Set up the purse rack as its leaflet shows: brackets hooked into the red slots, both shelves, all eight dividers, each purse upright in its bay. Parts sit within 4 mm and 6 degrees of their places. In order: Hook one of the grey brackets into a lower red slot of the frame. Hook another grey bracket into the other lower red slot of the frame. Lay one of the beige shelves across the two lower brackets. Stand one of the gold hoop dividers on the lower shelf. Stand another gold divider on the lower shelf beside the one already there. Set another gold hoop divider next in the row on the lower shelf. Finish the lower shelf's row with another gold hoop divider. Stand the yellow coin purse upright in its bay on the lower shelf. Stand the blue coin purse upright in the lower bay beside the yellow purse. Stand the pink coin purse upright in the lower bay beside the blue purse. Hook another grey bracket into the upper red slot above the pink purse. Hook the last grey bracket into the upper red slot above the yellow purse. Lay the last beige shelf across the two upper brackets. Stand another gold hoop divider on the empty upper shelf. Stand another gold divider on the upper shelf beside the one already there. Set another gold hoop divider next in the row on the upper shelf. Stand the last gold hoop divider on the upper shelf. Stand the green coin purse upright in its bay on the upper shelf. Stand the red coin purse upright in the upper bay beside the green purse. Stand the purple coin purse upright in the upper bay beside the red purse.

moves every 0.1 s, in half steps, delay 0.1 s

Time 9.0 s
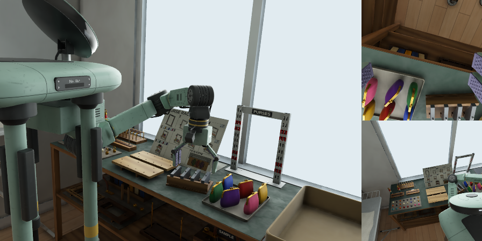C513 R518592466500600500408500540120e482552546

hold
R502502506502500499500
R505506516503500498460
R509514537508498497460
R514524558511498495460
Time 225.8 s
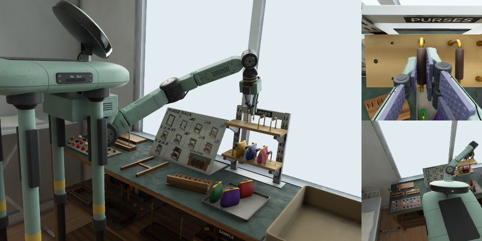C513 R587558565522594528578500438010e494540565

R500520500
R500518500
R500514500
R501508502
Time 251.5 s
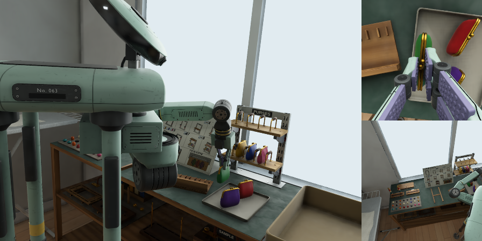C513 R553608521516596524585499448008e456564525

R475402535501500502500
R481402541
R483402544
R488402548
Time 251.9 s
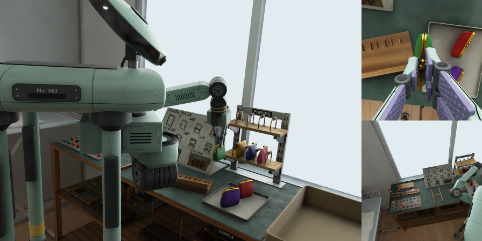C513 R547584530515596525585500448008e452557521

R492406550
R498404556e528468496
R501408554e544486509
R502416551e552494514
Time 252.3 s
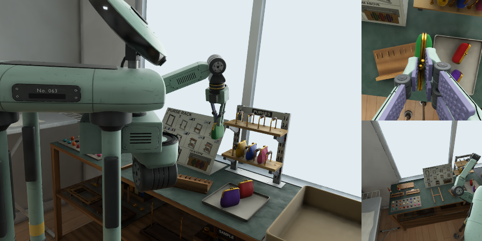C513 R545563541515596524585500448008e456549519

R502434544e549500513
R503454531e536496508
R504476517e517492501
R502492506
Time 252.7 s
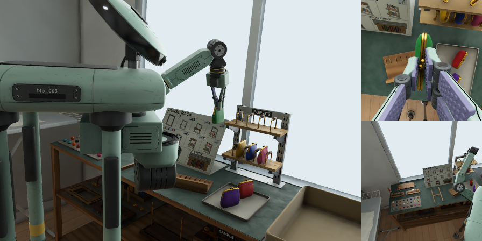C513 R546550549515596524585500448008e466548522

hold
hold
R500500500
hold
B505494500
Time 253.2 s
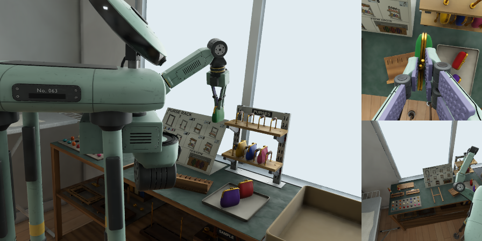C513 R546550549515596525585500448008e467547522

B512485499
R503500498 B519476498
B521472498
B519475498
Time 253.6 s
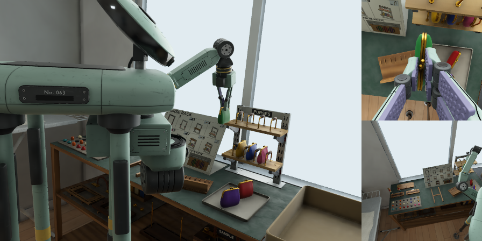C513 R553550543515596525585500447008e472547517

B513483499
B505493499
hold
hold
